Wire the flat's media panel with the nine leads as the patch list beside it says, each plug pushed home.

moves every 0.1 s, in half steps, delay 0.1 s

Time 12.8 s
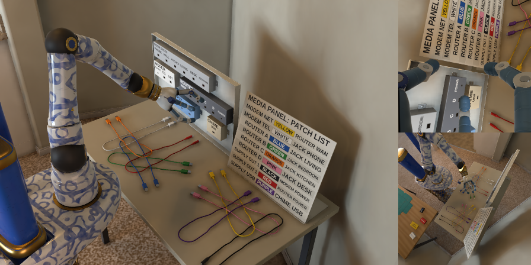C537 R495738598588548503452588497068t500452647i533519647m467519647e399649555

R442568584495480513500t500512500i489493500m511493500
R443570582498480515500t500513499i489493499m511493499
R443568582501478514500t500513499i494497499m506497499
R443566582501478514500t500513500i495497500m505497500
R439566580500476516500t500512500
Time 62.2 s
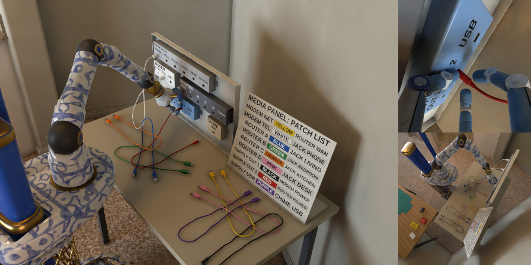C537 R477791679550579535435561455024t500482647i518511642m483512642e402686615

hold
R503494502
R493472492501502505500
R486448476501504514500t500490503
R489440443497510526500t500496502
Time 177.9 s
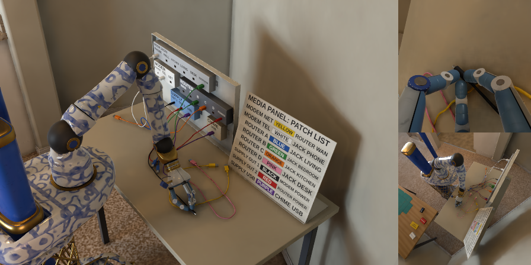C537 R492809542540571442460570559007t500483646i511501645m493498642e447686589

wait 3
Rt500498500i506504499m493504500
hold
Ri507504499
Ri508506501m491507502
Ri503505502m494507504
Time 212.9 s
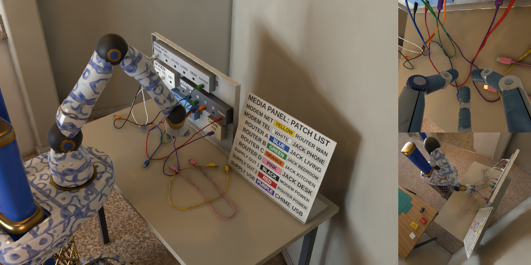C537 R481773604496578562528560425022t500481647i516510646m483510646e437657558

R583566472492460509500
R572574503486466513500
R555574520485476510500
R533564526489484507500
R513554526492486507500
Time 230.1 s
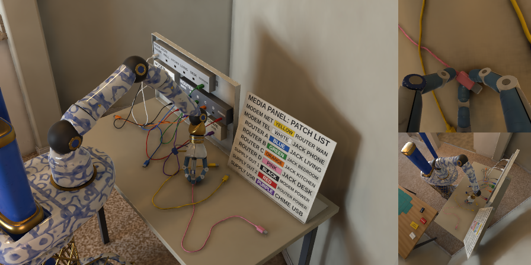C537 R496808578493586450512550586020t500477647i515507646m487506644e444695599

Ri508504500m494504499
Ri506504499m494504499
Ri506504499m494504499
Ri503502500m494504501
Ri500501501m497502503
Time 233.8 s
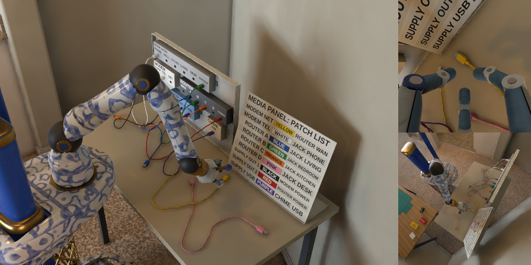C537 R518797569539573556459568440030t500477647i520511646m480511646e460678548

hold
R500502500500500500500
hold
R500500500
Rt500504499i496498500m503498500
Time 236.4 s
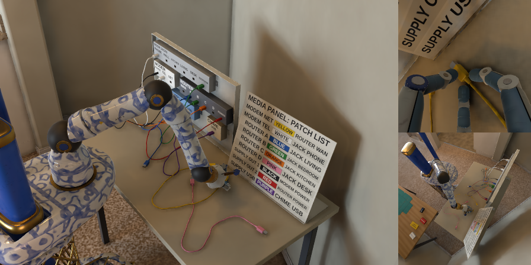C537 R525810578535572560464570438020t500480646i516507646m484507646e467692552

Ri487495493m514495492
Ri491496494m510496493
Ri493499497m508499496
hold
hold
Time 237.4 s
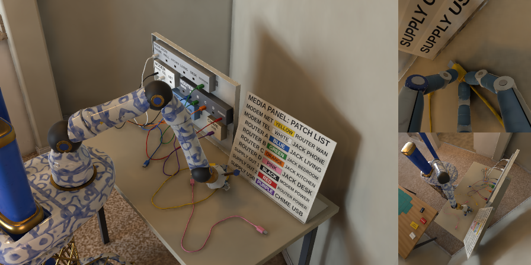C537 R525811578535572560464569438009t500480646i509504644m493503643e468693552

hold
hold
Ri487498492m512498492
Rt500501500i487499493m512499493
Rt500502500
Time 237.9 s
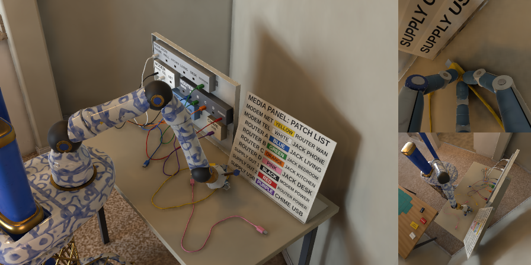C537 R525811578535572560464569438008t500480646i509501643m493500641e468693552

hold
hold
hold
R498466499
R498432496
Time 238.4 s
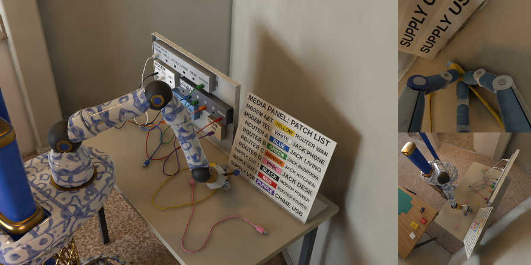C537 R525811578535572560464569438007t500481647i509501642m494500641e468693552

R490408494500494500500
R477398496500488500500
R455398502501482503500
R432404509499476506500
R416412518495470509500
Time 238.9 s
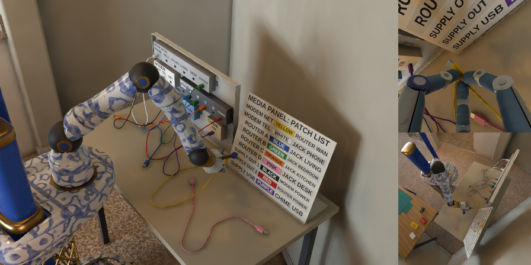C537 R519787578531572562468569435007t500481647i509501642m494500641e456674551

R409420526492466507500
R409426533491466504500
R410428543491466499500
R419436560490470497500
R427446578492476498500
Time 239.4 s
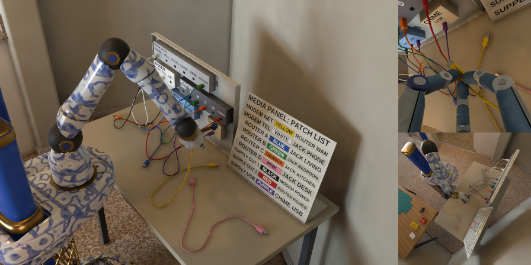C537 R495765585511577563487564424007t500482647i509501642m494500641e435655553

R436460595494486499500
R445472607494496499500
R455482613496508500500
R462492617497518501500
R466498619497528501500
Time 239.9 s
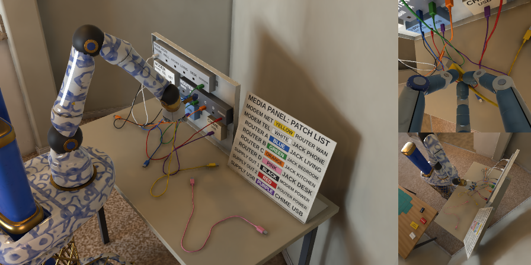C537 R479755612508581558494559419007t500482647i509501642m494500641e418648557

R466504619500538500500
R464506618503544495500
R464508618507548492500
R466514610508548491500e507518548
R471516601507546488500e521526551
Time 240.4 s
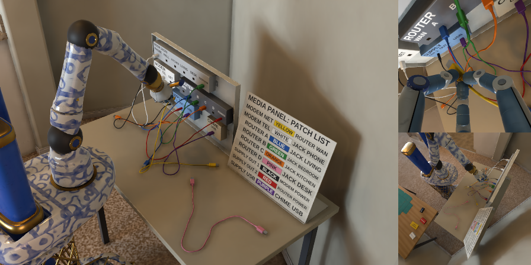C537 R470756644529580553468560427006t500482647i509501642m494500641e412649569

R485518593508546486500
R498530587507546488500
R514540571506538490500
R527542548504528493500
R525528524503518495500
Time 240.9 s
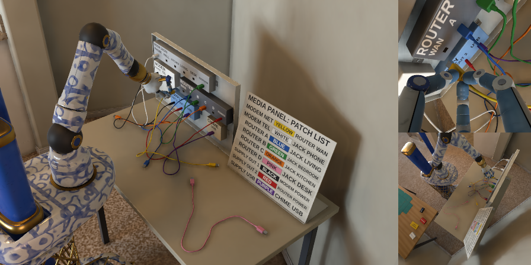C537 R468764668556573539448568447006t500482647i509501642m494500641e416660588

R512514507
hold
hold
hold
hold
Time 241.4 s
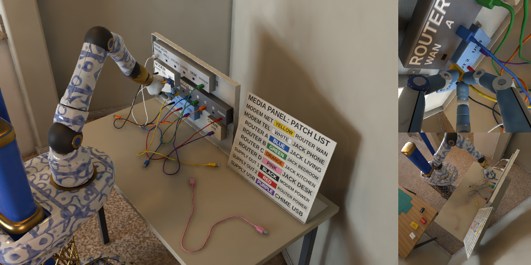C537 R471768671560571536446570453006t500482647i509501642m494500641e417665593

Rt500499500i487497493m512496493
Rt500498500i485497491m514497491
hold
Rt500499499
Ri485498491
Rt500501500
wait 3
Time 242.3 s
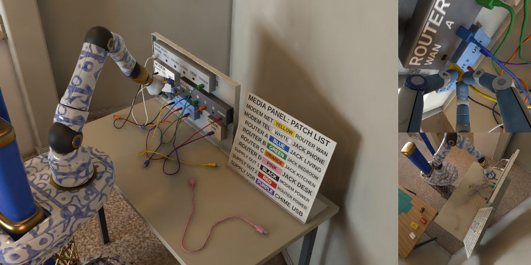C537 R471768671560571536446570453007t500481646i509500642m494500641e417665593

hold
R507498504502504501500
R513498510503506502500
R513500510
R509500508
R508498507
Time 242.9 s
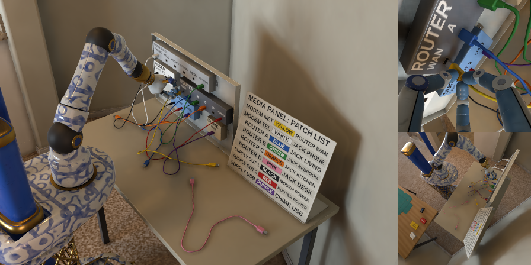C537 R473768672561571535444570455007t500481647i509500642m494500641e418666594

R508498507
R510498506
R513496510
R516496512
R516496512
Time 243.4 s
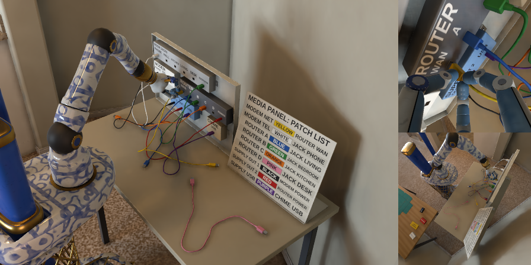C537 R475767674561571535444570455007t500481646i509501642m494501641e419667595

R518498513i484495490m513495491
R520498514501500498500
R515500511
Ri484494490m513493491
hold
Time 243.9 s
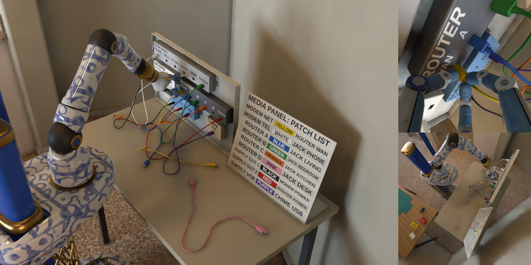C537 R477767675561571535444570455009t500481647i510505643m495505641e420668595

hold
Ri506504499m493504500
Rm493503499
Ri507503499
Ri507503498m489500501
Ri506503500m484499505
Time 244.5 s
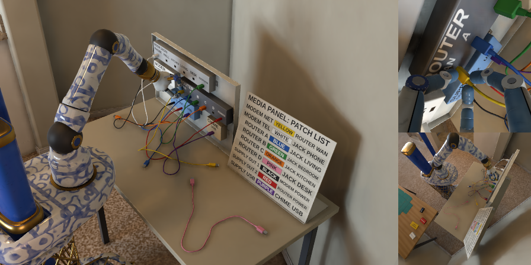C537 R478767676561571535444570455017t500481647i516509642m493510638e421669596

Ri503502501m481498506
Ri500500503m492500504
Ri496498502m503501503
Ri495498502m508501502
Ri497499502
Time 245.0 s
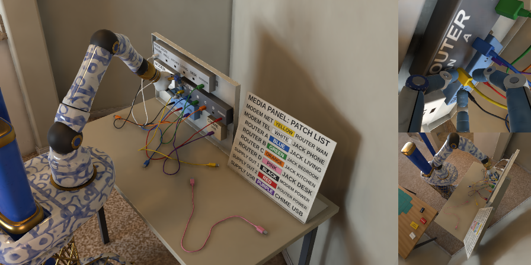C537 R479767677561571535444570455026t500481647i518510643m479509644e421669596

Ri499500503m503500502
hold
R497496498
R481476489502502501500
R463452476503506502500
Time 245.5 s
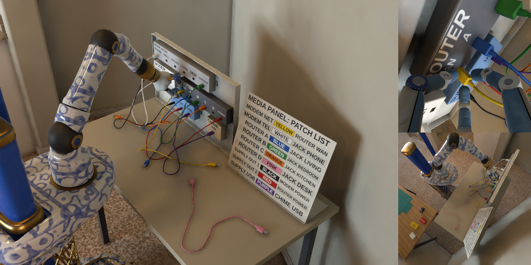C537 R478766676561571535444570455022t500481647i517509647m483509646e421669596

R443438458503518502500
R436436447504532505500
R436450442502548508500
R445466440501560510500
R453484438500566512500
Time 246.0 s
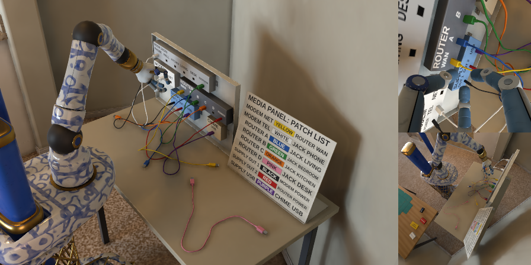C537 R463751663566572521432569477022t500481647i516509647m484509647e411657586

R458498436497568512500
R465512436497570512500
R470528436499570513500
R474542434501568514500
R477550431504568516500
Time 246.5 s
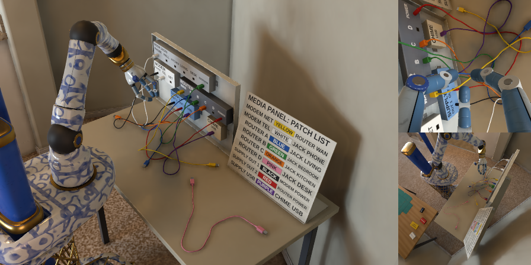C537 R452754645558580482424561525022t500481647i516509647m484509647e408658588

R481554433507568516500
R485556438508568514500
R489552447510566510500
R493548457512566507500
R500546463510568506500
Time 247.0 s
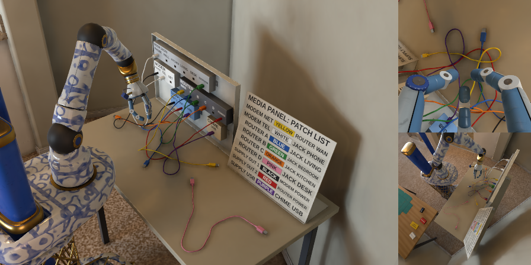C537 R447768628530587462449549571022t500481647i516509647m484509647e413661591

R507546472507568504500
R511544477506568501500
R514542480504568500500
R516542484501566503500
R519546488500564504500
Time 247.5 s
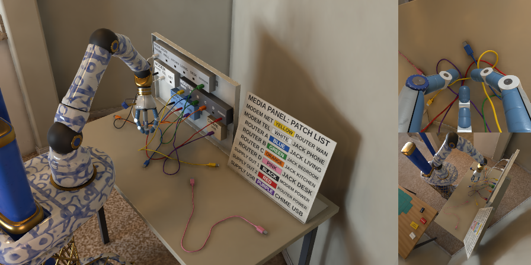C537 R448781621502590457502543590022t500481647i516509647m484509647e421667594

R520552486498560503500
R515558486495550504500
R509562489493534505500
R504556493493518505500
R500534496496508502500
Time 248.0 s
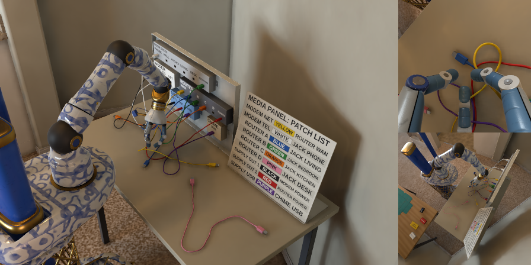C537 R451796618479587456539549578022t500481647i516509647m484509647e433680598

hold
R498500499502500501500
hold
hold
R500498500
Ri502501500m498501500
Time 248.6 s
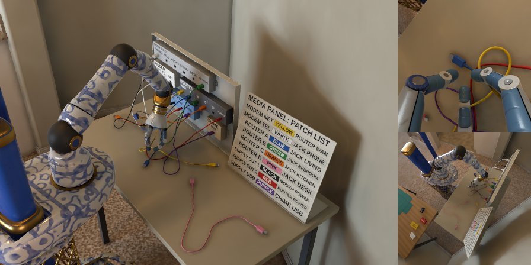C537 R451799617476587456540550577022t500481647i516509647m484509647e435684600

hold
hold
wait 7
R491516479500492500500
R481532461500484500500
R482538464500486500500
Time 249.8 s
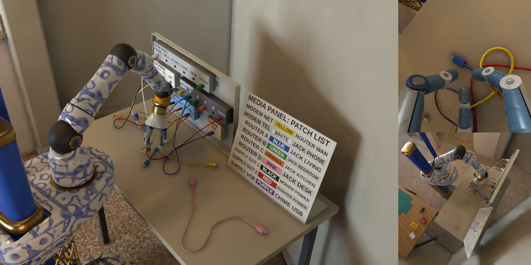C537 R450800615478587455538550578025t500481647i518510647m482510647e434684600

R488538477500492500500
R495534488
R499524495
R499512497
Rm500502501
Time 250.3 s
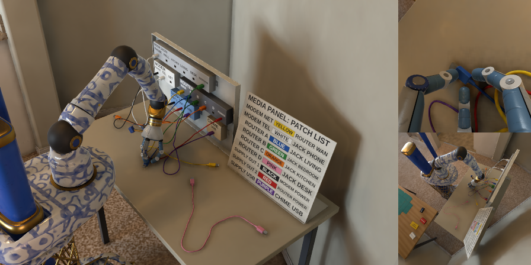C537 R448809610481586454533550580024t500481647i518509646m482509646e435687602

Ri501503501m500504501
Ri501505502m499506502
Ri501507503m498508503
R501504503i502508503m498509503
R501504505i502509503m498510503
R502506508
R504506509
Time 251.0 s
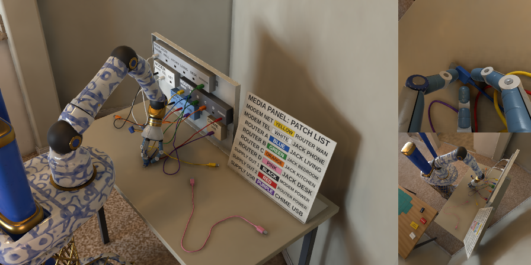C537 R448809610481587454533550580023t500481647i517509647m483509647e435687602

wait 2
R501506503
hold
Ri493496500m506496500
Ri488493495m512493494
Ri488494495
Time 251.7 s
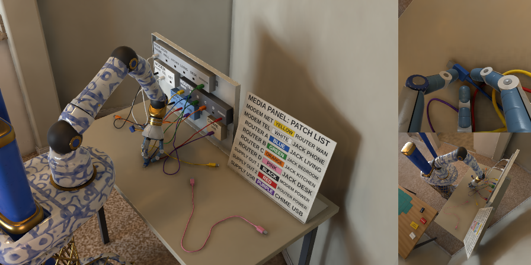C537 R448809611481587454533550580020t500481647i515508647m485508647e435687602

Rm508495495
Ri495498498m504498498
Ri495498498m505498499
Ri494498498m506498498
Ri493498497m507497497
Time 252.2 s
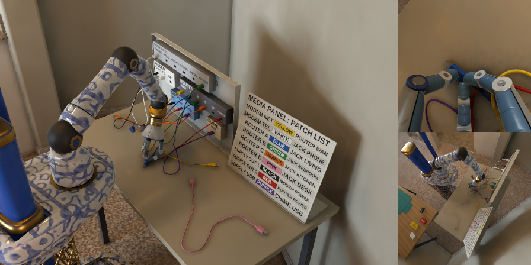C537 R448810611481587454533550580007t500481646i507503643m493503643e435688602

Ri493498497
Ri493498497m508497496
hold
hold
Ri486495491m514495491
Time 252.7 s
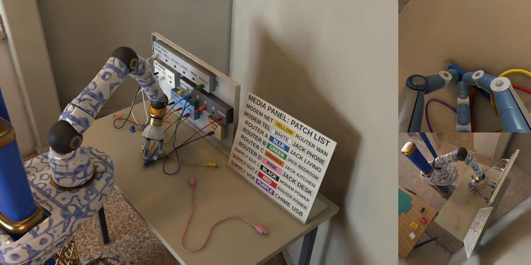C537 R448810611481587454533550580006t500481646i507501644m493501643e435688602

hold
Ri486496491m514496491
Ri486498491
Rt500501499
Rt500502499
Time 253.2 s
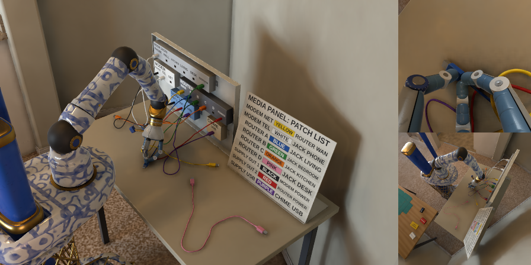C537 R448810611481587454533550580006t500480647i506499643m493500643e435688602

hold
hold
hold
R497468498501490498500
R493436496501480498500
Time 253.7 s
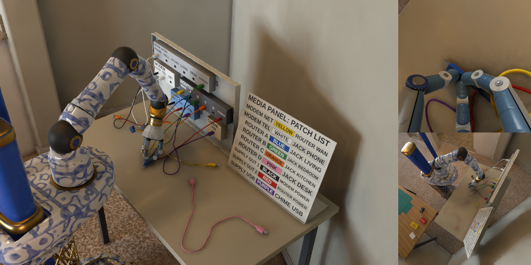C537 R448809611481587454532550580005t500481646i506499643m493500643e435688602

R488410493501472498500e466426467
R484398491503466499500
R483390497504456498500
R484388507504446498500
R489404519503440499500
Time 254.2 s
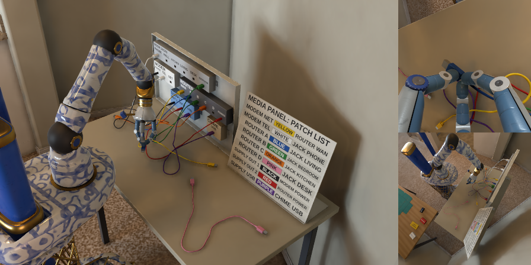C537 R445783610499589454505546589005t500481646i506499643m493500643e424668592

R496420528501436498500
R501432538501436498500
R505434542501434498500
R510434547499434497500
R513434549500436496500
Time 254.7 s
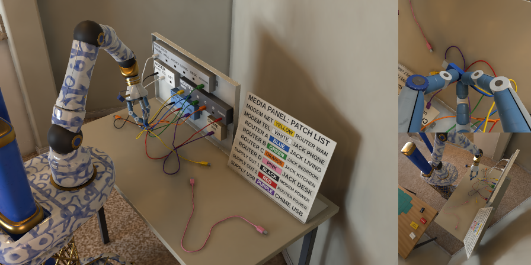C537 R446762620526590464453544576005t500481646i506499643m493500643e412655582

R516432553500436496500
R517432554500436496500
R521436556500436496500
R521442556502436497500
R522450554502436497500
